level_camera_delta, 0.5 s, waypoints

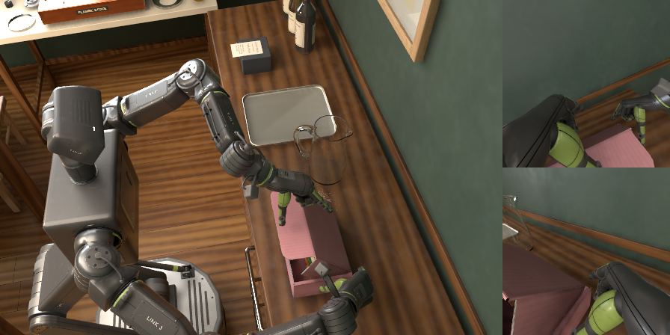R 167 1152 510, -24 82 52, 90 0 43, 71, tips 15 -12 123, 15 104 124, 7 44 75, -10 40 66, -21 39 60. L 74 989 602, 25 92 -31, -97 22 -14, 72, tips 15 12 123, 15 -105 124, 6 -44 74, -10 -40 66, -21 -39 60. Base. Camera 1243, -5 80 60, 100 6 0

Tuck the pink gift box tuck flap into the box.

R499500500499500500500t500500500i500502500m500500500r500500500l500500500 L508498494499499500501t500500500i500499499m500500500r500500500l501500500 B500500500
